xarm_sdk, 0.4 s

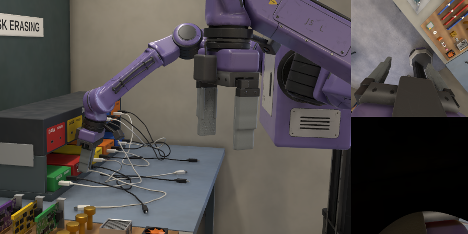R 643 -163 912, 22 -4 -97, -12 -99 1, 16. L 254 523 1162, 0 0 -100, 48 -88 0, 94. Base. Camera 280 1201 1292, 7 -99 -16, -100 -7 2
right.set_servo_cartesian([643.4, -163.0, 912.2, 179.1, -13.0, -6.5])
right.set_gripper_position(143)
left.set_servo_cartesian([253.8, 522.6, 1161.9, 179.9, -0.1, 28.9])
left.set_gripper_position(850)
base.move(0.0, 0.0, 0.0)

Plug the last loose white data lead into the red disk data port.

right.set_servo_cartesian([647.0, -162.8, 907.5, 179.1, -13.2, -6.6])
right.set_gripper_position(251)
left.set_servo_cartesian([256.4, 522.8, 1161.3, 179.9, 0.0, 28.9])
base.move(-0.2, 0.0, 0.0)
